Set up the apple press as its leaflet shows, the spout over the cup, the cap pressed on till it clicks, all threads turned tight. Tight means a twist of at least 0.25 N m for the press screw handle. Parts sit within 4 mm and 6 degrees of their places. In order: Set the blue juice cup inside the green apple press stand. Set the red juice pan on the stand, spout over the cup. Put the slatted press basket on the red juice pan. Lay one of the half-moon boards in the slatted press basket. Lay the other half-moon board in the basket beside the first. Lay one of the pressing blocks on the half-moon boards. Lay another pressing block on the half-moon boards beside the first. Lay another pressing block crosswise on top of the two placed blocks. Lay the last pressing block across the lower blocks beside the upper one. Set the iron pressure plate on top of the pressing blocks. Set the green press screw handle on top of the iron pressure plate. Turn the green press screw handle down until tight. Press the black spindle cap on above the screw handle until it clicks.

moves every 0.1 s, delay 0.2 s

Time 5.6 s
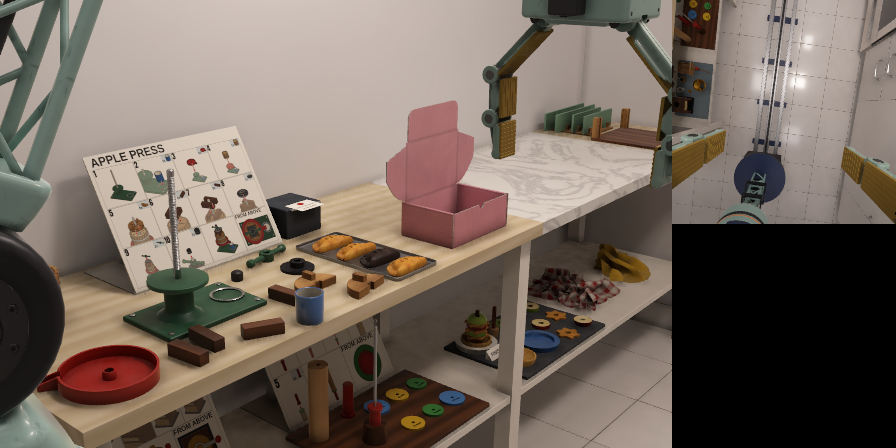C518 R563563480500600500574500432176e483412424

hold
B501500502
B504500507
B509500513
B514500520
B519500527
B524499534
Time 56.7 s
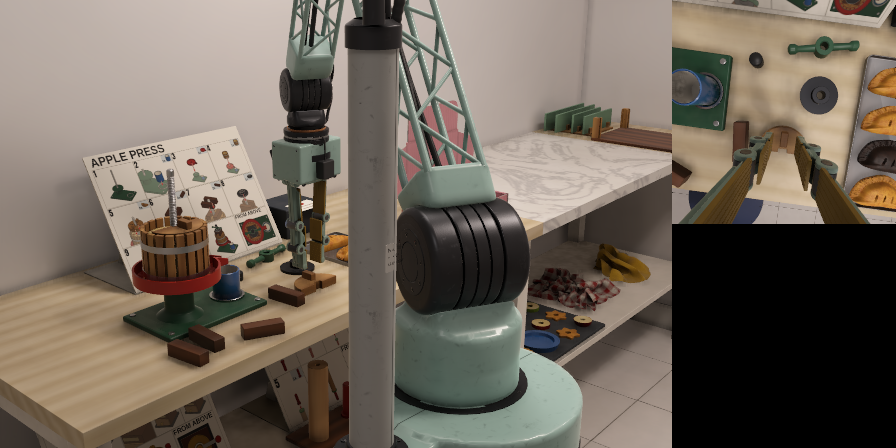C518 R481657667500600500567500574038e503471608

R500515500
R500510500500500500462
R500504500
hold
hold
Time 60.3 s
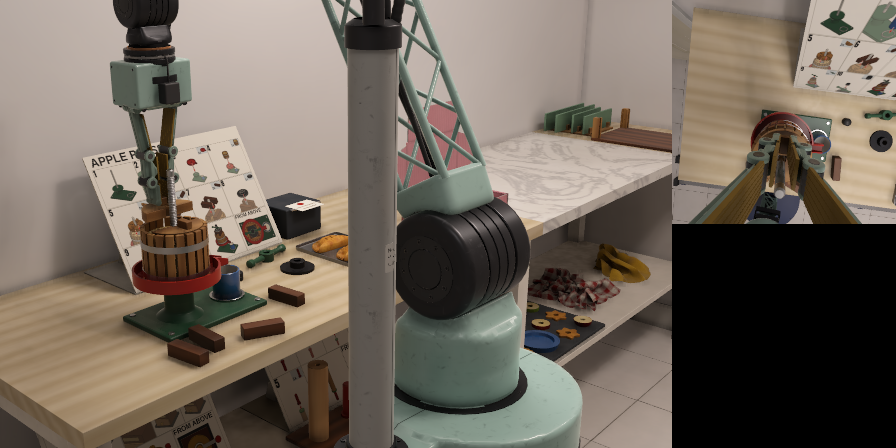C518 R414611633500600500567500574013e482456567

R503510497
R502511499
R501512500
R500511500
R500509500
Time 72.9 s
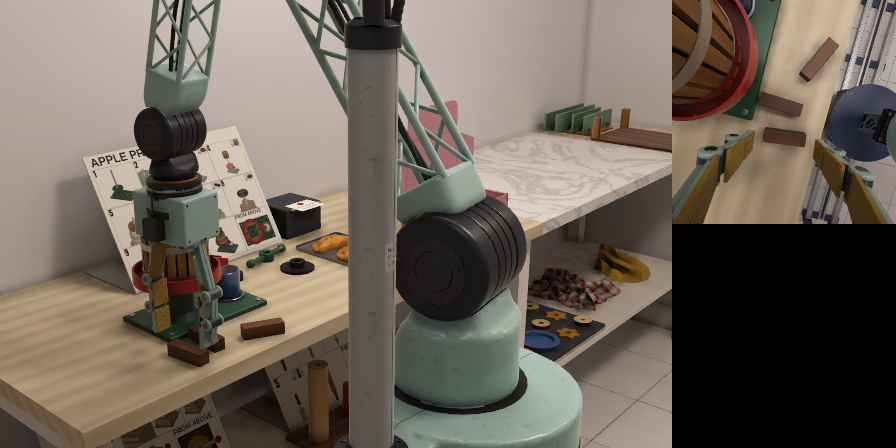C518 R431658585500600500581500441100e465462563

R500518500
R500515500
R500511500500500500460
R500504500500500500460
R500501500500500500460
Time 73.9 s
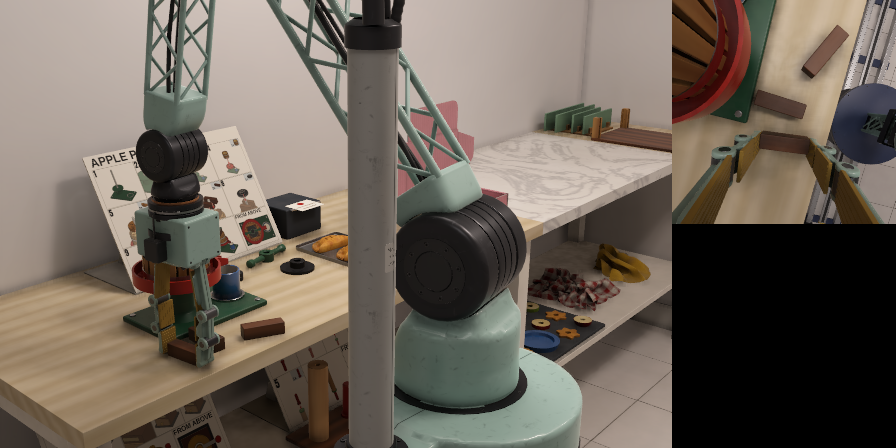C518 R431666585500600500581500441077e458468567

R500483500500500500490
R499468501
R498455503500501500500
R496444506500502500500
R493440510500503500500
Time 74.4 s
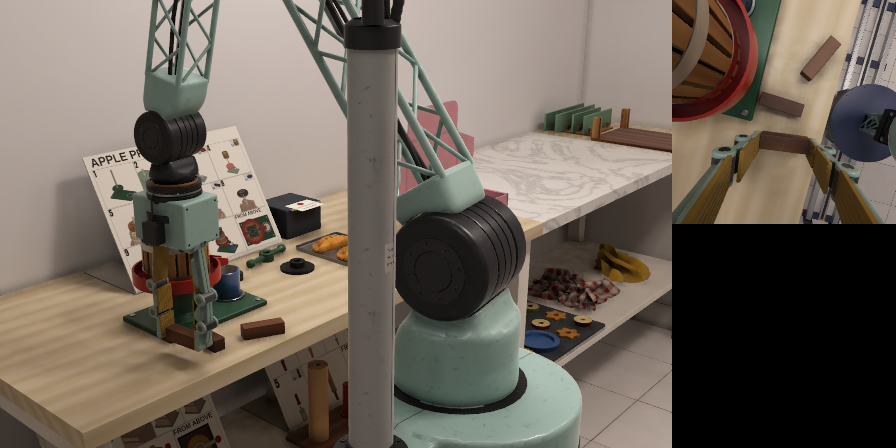C518 R430650586499600501580501440077e469459560

R489440514499503499500
R486443519499503499500
R482447526499503499500
R479452533500504499500
R476463542500504499500
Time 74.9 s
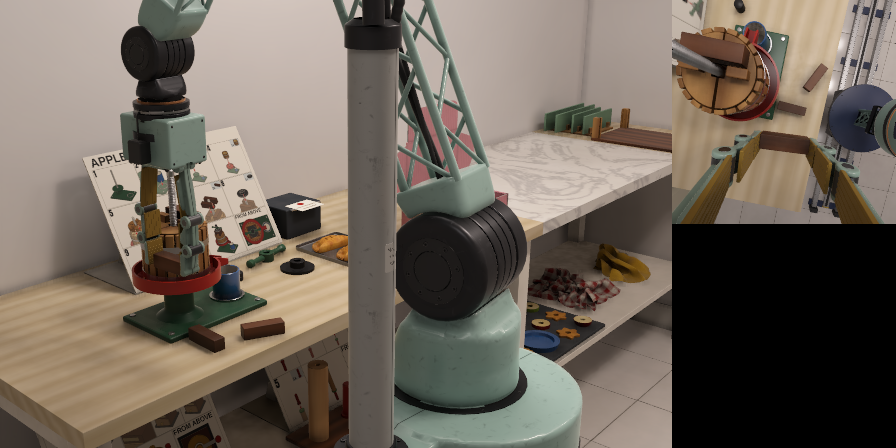C518 R424621594499600500577501437077e489448549

R476474547
R482490546501502500500
R491502540
R498508528
R502508516
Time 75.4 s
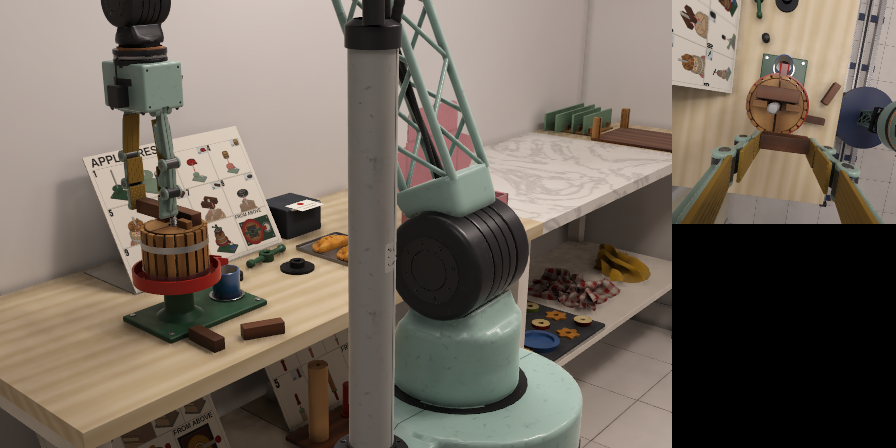C518 R415610616501600498574498433077e485452558

R503505507
hold
hold
hold
R502504502
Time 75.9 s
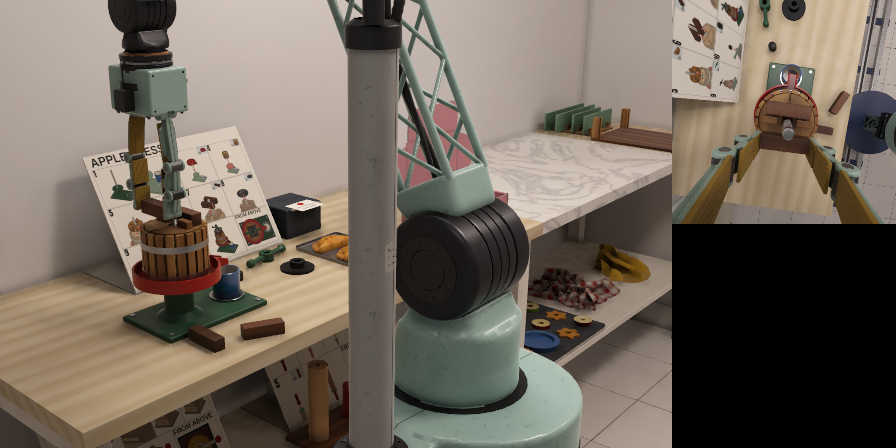C518 R415612621500600500574500433077e485453560

R503508503
R503511503
R502512502
R500510501
R499507500
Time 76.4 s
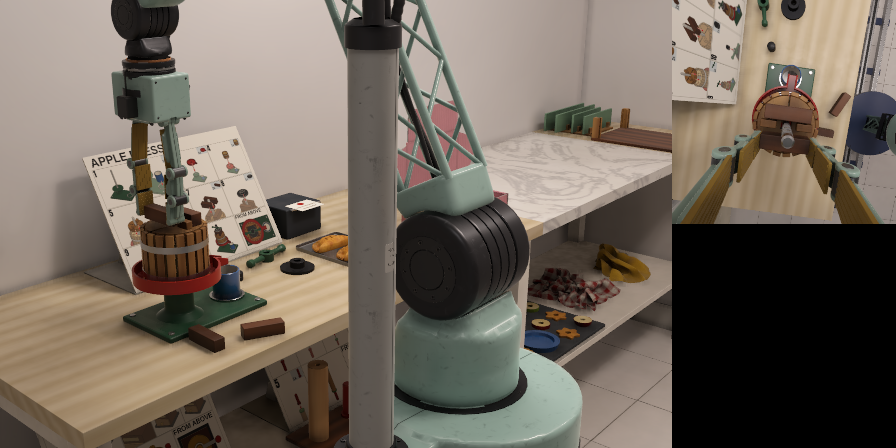C518 R417616622500600500574500433077e483454563

R500503499
hold
R500501500
hold
R500501500500501499515
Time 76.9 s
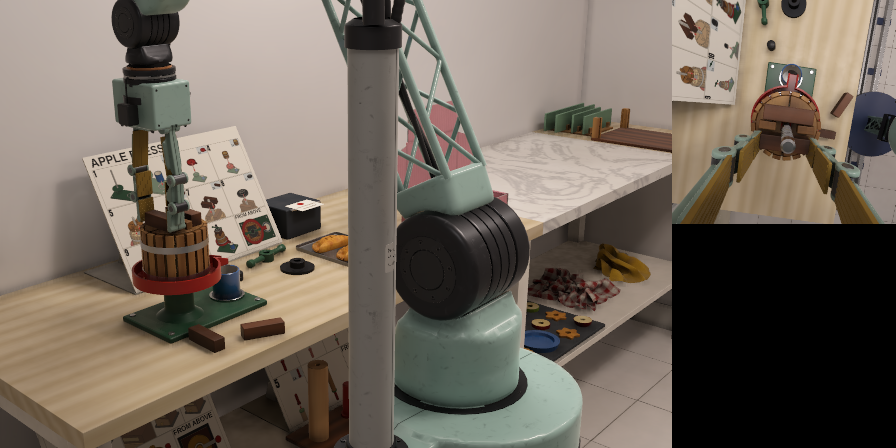C518 R416618622500600500574500433077e482455563

hold
hold
hold
hold
hold
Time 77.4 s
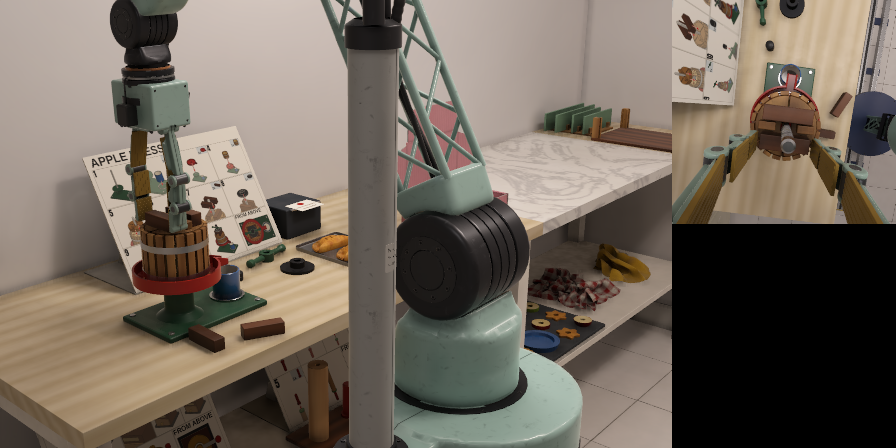C518 R416618622501600500573499432092e482455563

R500499500
R500492500
R502483499500498500500
R507472493500493501500
R512466487500487500460
R521472478500481500460
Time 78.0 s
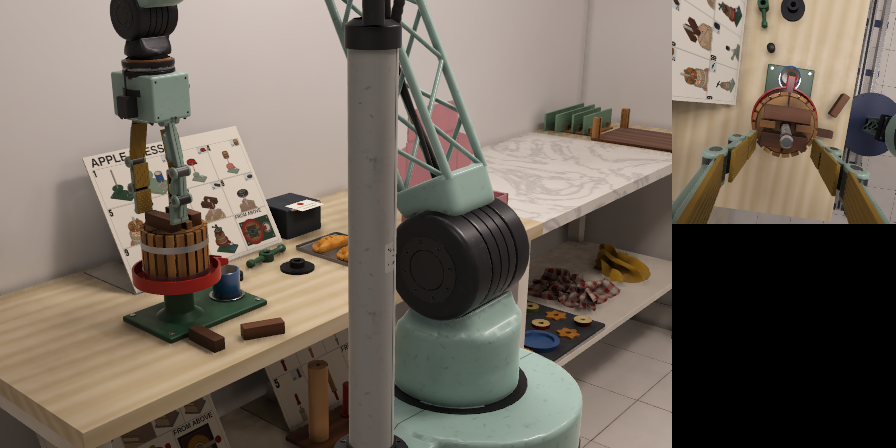C518 R418612621500600500577500436092e486452560

R526487473500477500460
R529504470499474499460
R528517471499472499464
R524528475499472499500
R521531478499472499500
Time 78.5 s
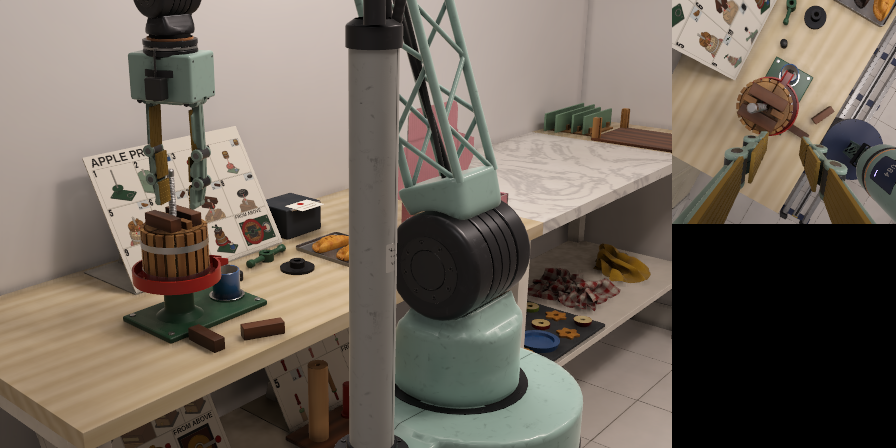C518 R431608607499600501597501475049e499445547

R517536483499472498500
R515538486499471499500
R512540488499472499500
R510542489499472499500
R507546492500472500500
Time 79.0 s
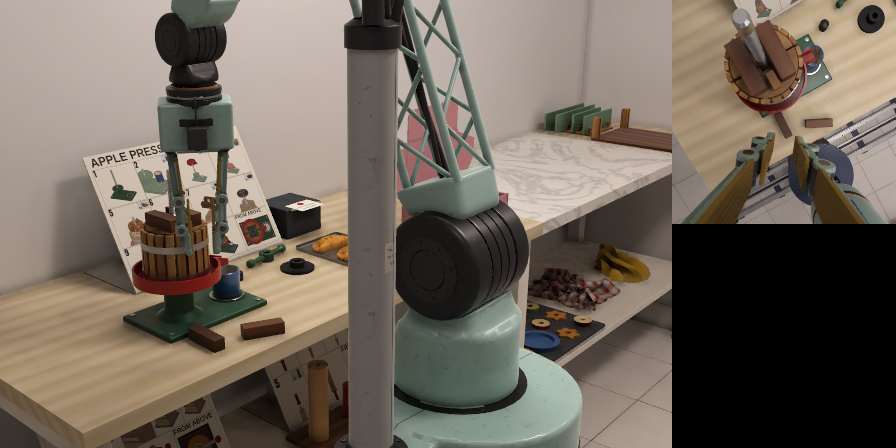C518 R440627598500600500596500528033e493448552

R507548493500473500500
R504545496500477500500
R502539498500483500500
R502528498500491501500
R501517499500497501500
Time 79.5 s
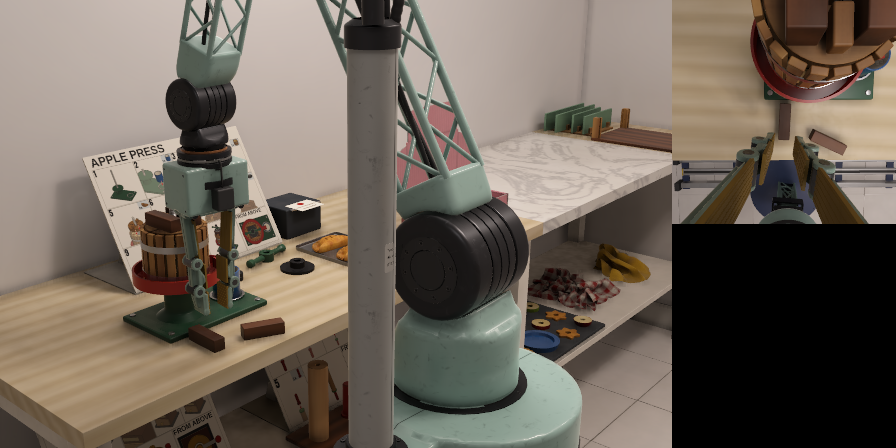C518 R443652595501600500573500568033e476458566

R501507500
R500502500
hold
hold
R500505500
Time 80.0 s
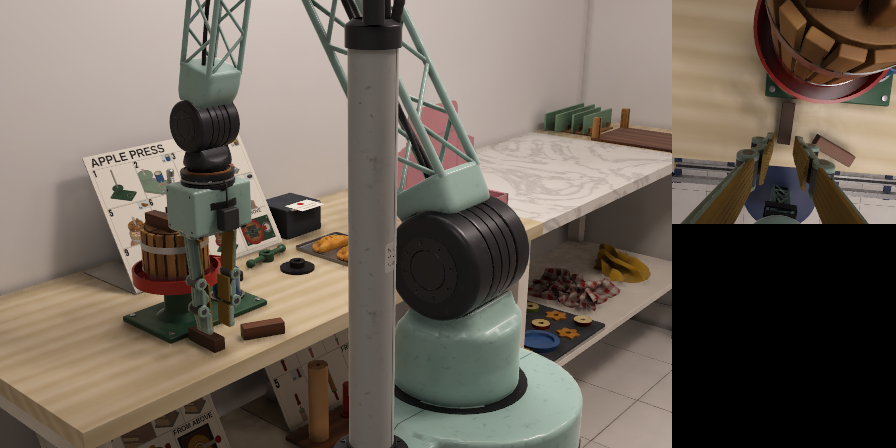C518 R443656594500600500572500570033e473460569

R500511500
R499517500
R500520500
R500517500
R500511500501500500467
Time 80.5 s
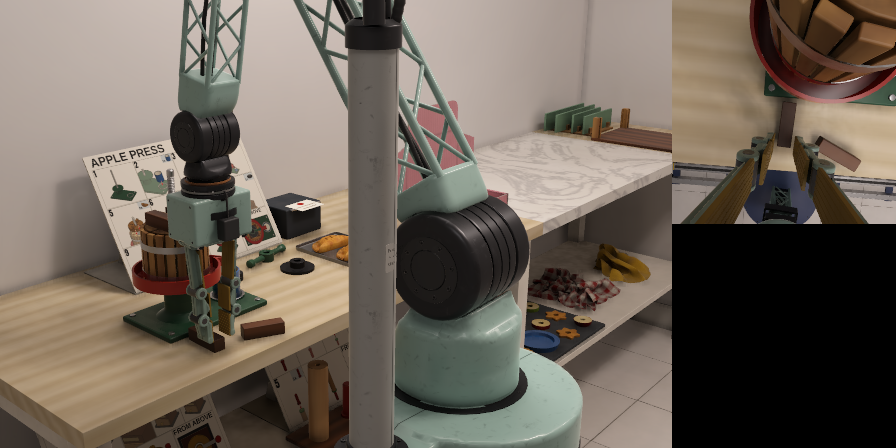C518 R443663594500600500572500570033e468465574

R500504500
hold
hold
R500499500
R500492500
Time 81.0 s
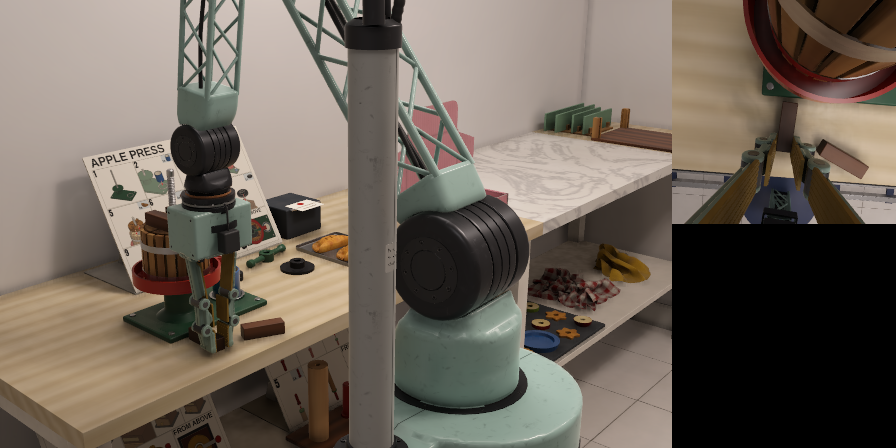C518 R443666594500600500572500570023e465467575

R500483499
R503468496
R505455492500502500500
R505446490499510500500
R504443491499518499500
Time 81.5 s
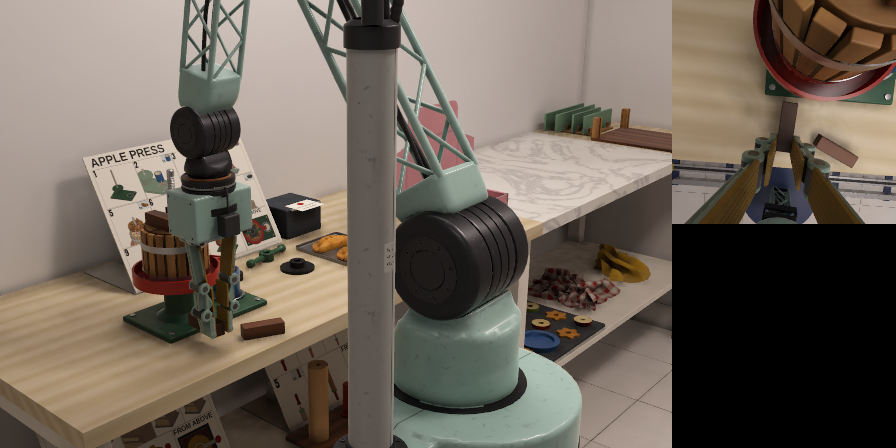C518 R444653593499600501573500569023e476458565

R501441495498524499500
R497440499499528499500
R493443505498529499500
R489446509498529499500
R485449515499529499500
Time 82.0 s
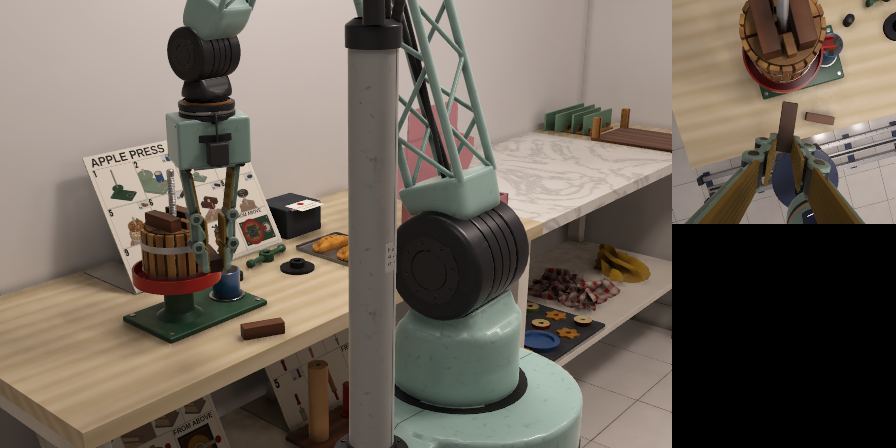C518 R443618591499600501597500526023e501444544

R481453518499529500500
R477457523500529500500
R474461528500529500500
R468466533500530500500
R465471538500530500500
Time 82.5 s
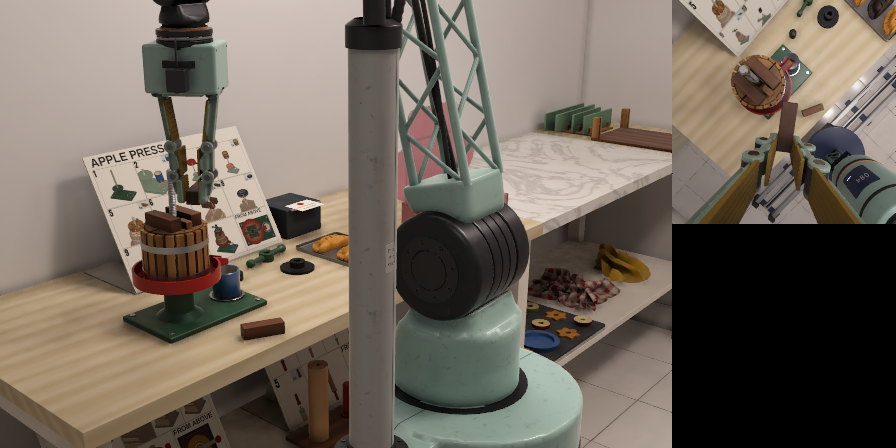C518 R432593603500600500596500471023e507442539

R461483542500527500500
R460494543501525500500
R466512537501518501500
R475525528502510501500
R485536517502504502500
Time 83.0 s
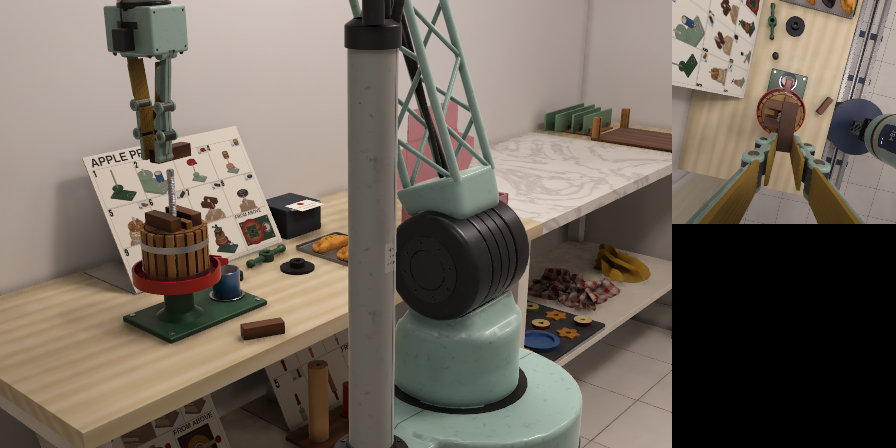C518 R413590623502600498575497434023e491449554

R493540507
R499533502
R500522501
R500511500
hold
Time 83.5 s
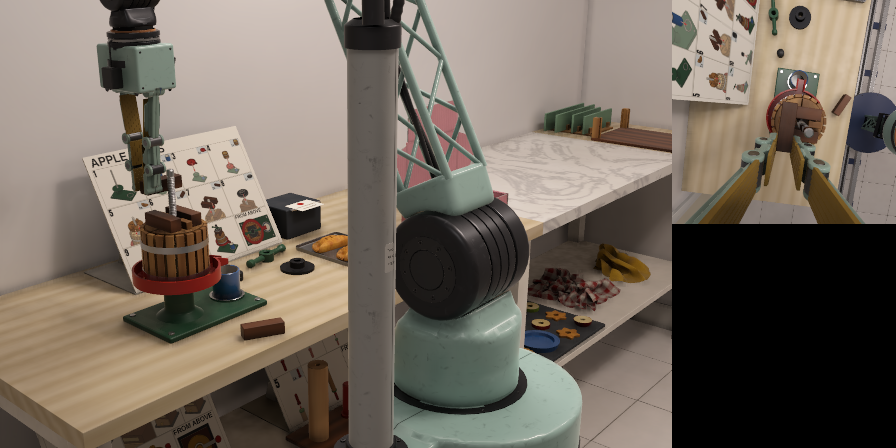C518 R411605626501600500574499433023e483454562

hold
hold
R502504498
R504508497
R503511497
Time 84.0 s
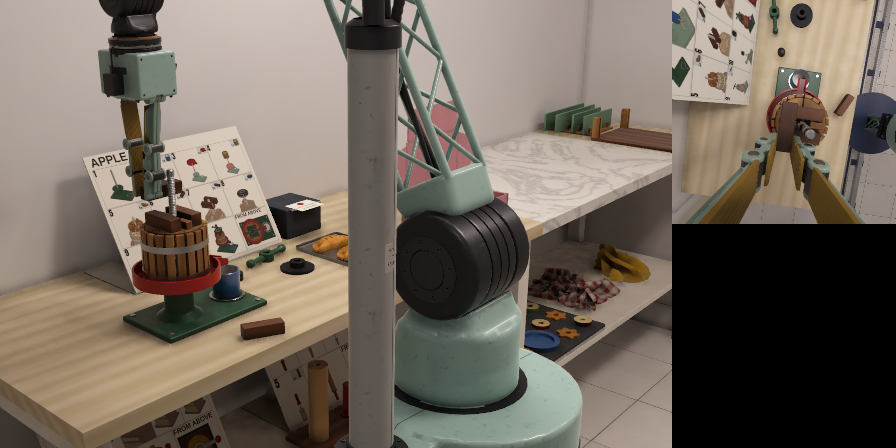C518 R411607626500600500574500433023e483454562

R502512498
R501511499
R500508500
R500504500
R500501500501500500500
